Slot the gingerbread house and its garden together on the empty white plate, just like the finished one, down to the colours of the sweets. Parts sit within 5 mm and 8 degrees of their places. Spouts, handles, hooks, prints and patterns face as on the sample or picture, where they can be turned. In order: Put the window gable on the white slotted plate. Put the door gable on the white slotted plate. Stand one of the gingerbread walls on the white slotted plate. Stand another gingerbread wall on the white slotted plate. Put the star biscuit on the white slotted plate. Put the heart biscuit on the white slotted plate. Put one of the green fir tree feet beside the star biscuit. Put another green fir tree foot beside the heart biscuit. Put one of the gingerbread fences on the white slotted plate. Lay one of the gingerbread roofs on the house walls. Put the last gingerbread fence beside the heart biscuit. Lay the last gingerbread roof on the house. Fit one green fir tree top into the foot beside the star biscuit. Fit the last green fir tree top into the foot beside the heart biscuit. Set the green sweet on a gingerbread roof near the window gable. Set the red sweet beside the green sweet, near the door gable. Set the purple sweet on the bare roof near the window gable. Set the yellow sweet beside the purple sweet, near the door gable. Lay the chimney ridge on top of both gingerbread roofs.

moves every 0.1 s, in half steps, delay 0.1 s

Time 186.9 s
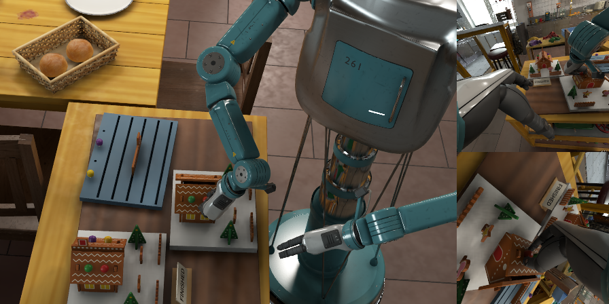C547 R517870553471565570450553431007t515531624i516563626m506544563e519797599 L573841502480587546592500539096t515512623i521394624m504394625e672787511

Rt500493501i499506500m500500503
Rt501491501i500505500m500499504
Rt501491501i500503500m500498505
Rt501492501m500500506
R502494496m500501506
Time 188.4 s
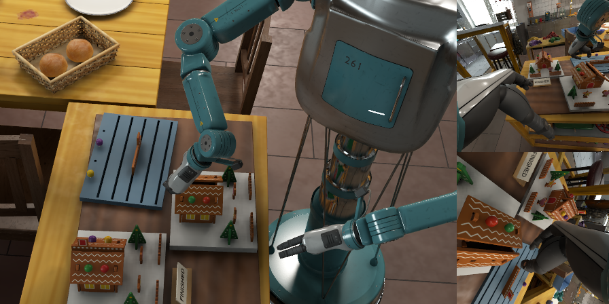C547 R494860565477572566441543432016t515525625i516569625m506543574e505789614 L573841502480587546592500539096t515512623i521394624m504394625e672787511

R424522575477526508500
R424524575477524508500
R424526575475524508500
R424528577475526508500e488480567
R426528577477526508500
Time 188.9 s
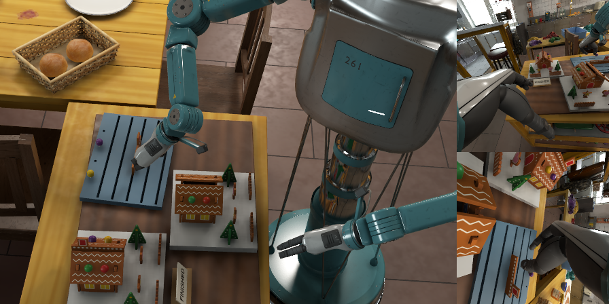C547 R473867584485584552423524441016t515525625i516569625m506543574e498786637 L573841502480587546592500539096t515512623i521394624m504394625e672787511

R426526577477526508500
R426526577477526508500
R424526575477524508500
R424528575477522508500
R428528572481520508500
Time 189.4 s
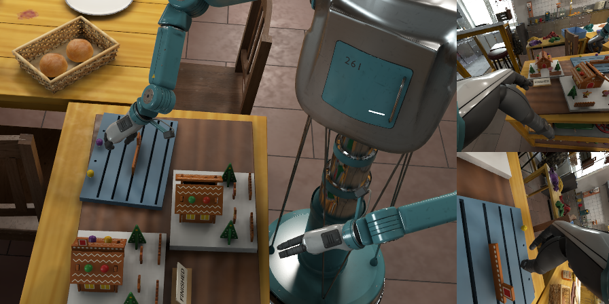C547 R453874604490593536410506458016t515525625i516569625m506543574e498782651 L573841502480587546592500539096t515512623i521394624m504394625e672787511

R433528566488514505500
R448530551494508503500
R466532529496502502500
R483524513
R496512504
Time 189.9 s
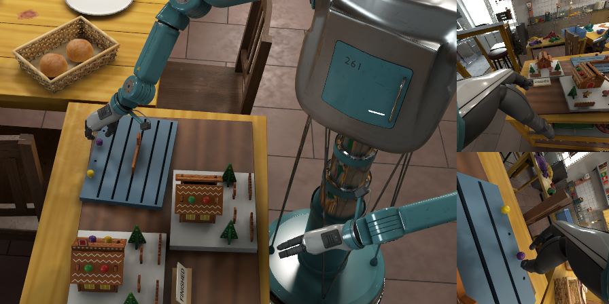C547 R439883617490595529406500466016t515525625i516569625m506543574e499784653 L573841502480587546592500539096t515512623i521394624m504394625e672787511

hold
hold
hold
hold
R498512500500500498500
R498522498502502496500
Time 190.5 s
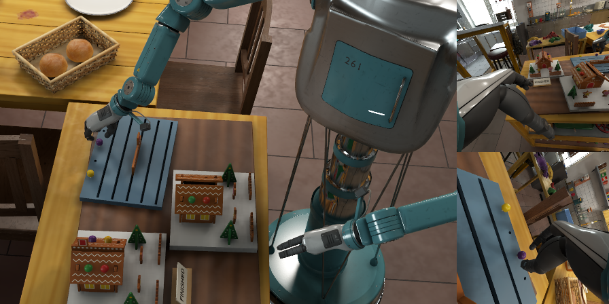C547 R439884618489595529406500466016t515525625i516569625m506543574e500786652 L573841502480587546592500539096t515512623i521394624m504394625e672787511

R498524498
R500518500500500498500
R500512502
hold
hold
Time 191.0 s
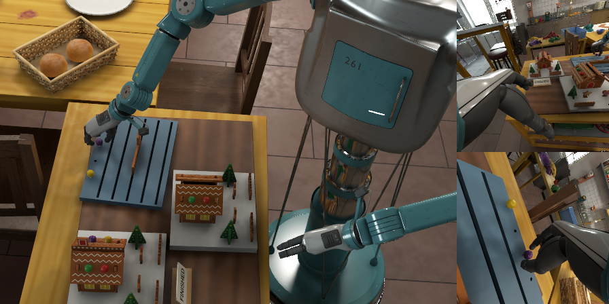C547 R439889618492595529406502466016t515525625i516569625m506543574e501790649 L573841502480587546592500539096t515512623i521394624m504394625e672787511

hold
Rt500506500i500496500
hold
Rt500506500i500496500
Rt500505500i500495500
Rt500505500
Rt500505500i500495500
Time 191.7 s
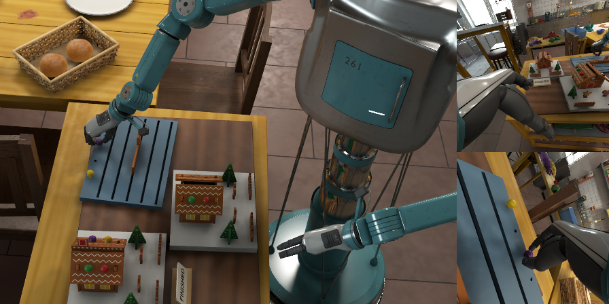C547 R439889618492595529406502466007t516531625i516564625m507543574e501790649 L573841502480587546592500539096t515512623i521394624m504394625e672787511

Rt500503499i500497499
Rt500507497i501493497m500500498
Rt500510496i501491497m500500497
Rm500500497
Rt501510497m500500497
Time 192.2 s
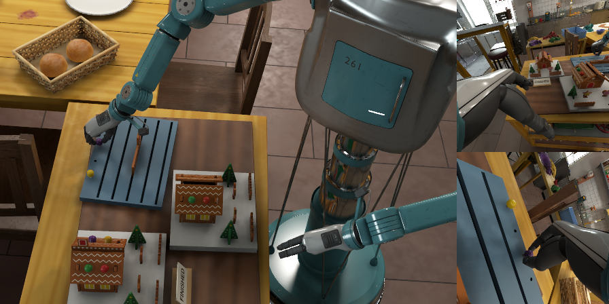C547 R439888618492595529406502466004t515533624i515562625m507543572e501790649 L573841502480587546592500539096t515512623i521394624m504394625e672787511

Rt501509498m500500497
R500492500m500500497
R500476500e489476509
R511464493m500500497
R533460483498498500500
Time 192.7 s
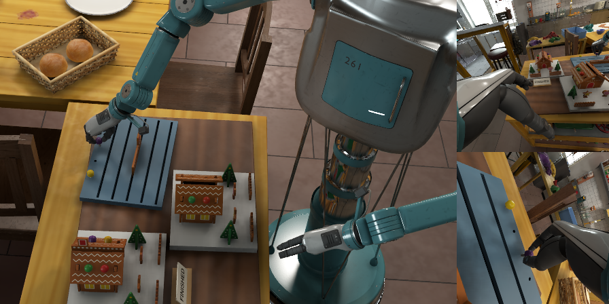C547 R439886618492595529406502466004t515534624i515562625m507543568e500787650 L573841502480587546592500539096t515512623i521394624m504394625e672787511

R558460473492496501500m500500497
R577460463482492504500
R587460458474488506500m500501498
R593462458468484507500
R593466458466482505500
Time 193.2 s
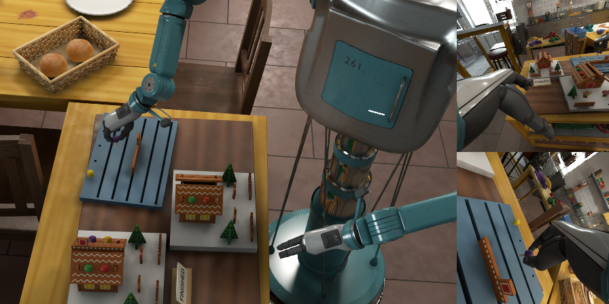C547 R455875609487598517408495461004t515534624i515562625m507544564e499778660 L573841502480587546592500539096t515512623i521394624m504394625e672787511

R593470458464482505500t502509497m500501499
R593472458464482505500
R595476458464482505500
R595478458464484507500
R595480458464484507500e508526499
